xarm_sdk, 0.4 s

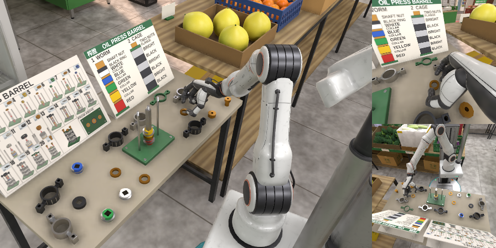R 496 -411 31, 44 39 -81, 65 -76 0, 31, tips 23 30 157, 23 103 159, 9 61 105, -14 57 94, -30 56 84. Base. Camera 73 635 959, 27 -69 -67, -91 -41 6
arm.set_servo_cartesian([495.8, -411.2, 30.9, -179.8, -35.9, 40.8])
arm.set_gripper_position(191)
arm.move_thumb(22.5, 30.3, 157.2)
arm.move_index(22.8, 102.8, 159.0)
arm.move_middle(9.2, 61.4, 105.0)
arm.move_ring(-14.1, 57.3, 93.8)
arm.move_little(-30.1, 55.8, 84.4)
base.move(0.0, 0.0, 0.0)

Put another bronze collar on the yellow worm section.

arm.set_servo_cartesian([495.5, -410.0, 23.4, -179.8, -36.1, 40.5])
arm.set_gripper_position(192)
arm.move_thumb(22.3, 30.3, 157.9)
arm.move_index(23.1, 103.7, 159.1)
arm.move_middle(9.3, 61.4, 104.9)
arm.move_little(-30.1, 55.7, 84.0)
base.move(-0.2, 0.0, 0.0)
